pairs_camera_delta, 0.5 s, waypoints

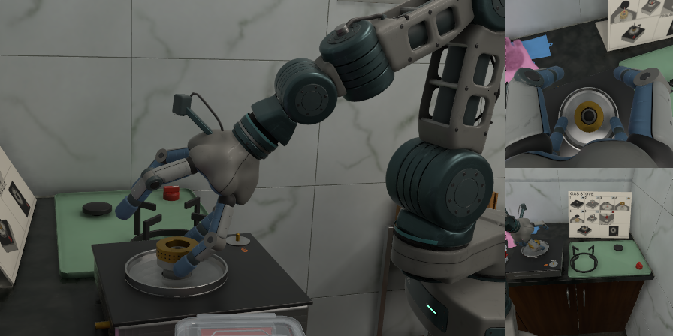R -122 74 891, -73 66 19, 51 32 80, 124, tips 0 -69 157, 69 0 157, 0 74 157, -75 0 157. Base. Camera 453, 5 -97 -26

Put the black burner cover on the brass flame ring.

position x=-9 y=-46 z=+10 rotation rx=+0.3 ry=-0.5 rz=+4.9 grip=-23 thumb thumb_x=+0 thumb_y=+9 thumb_z=+0 index index_x=-10 index_y=+0 index_z=+0 middle middle_x=+0 middle_y=-15 middle_z=+0 ring ring_x=+15 ring_y=+0 ring_z=+0 | base forward=+0 left=+0 turn_left=+0.0
